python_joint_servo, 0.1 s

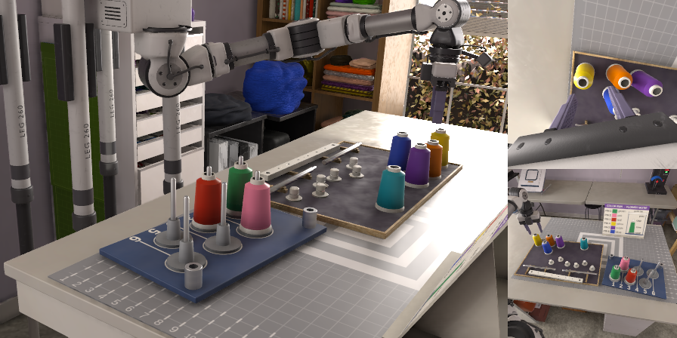R joints -58 102 82 61 83 103 151, 805 288 134, 0 -1 -100, 42 -91 1, 57. Torso joints 639. Base. Camera 1244 -1022 436, -55 77 -32, 81 59 4
arm.servo_j([-1.016, 1.786, 1.425, 1.056, 1.441, 1.803, 2.632])
arm.gripper.move(0.057)
torso.move(0.639)
base.move(0.000, 0.000, 0.000)

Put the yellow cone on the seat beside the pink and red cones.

arm.servo_j([-0.999, 1.779, 1.440, 0.983, 1.462, 1.787, 2.686])
